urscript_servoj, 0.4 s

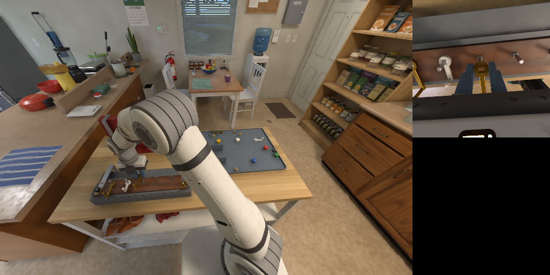R joints -50 33 99 0 48 53, 413 421 137, 0 0 -100, -4 -100 0, 24. Torso joints 554. Base. Camera 6 141 731, 73 -9 -68, -12 -99 0
servoj([-0.8737, 0.5718, 1.7323, -0.0067, 0.8365, 0.9178])
rq_move(200)
set_torso([0.554])
set_base([0.000, 0.000, 0.0000])

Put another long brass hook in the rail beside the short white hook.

servoj([-0.8790, 0.5782, 1.7286, -0.0057, 0.8308, 0.9138])
rq_move(212)
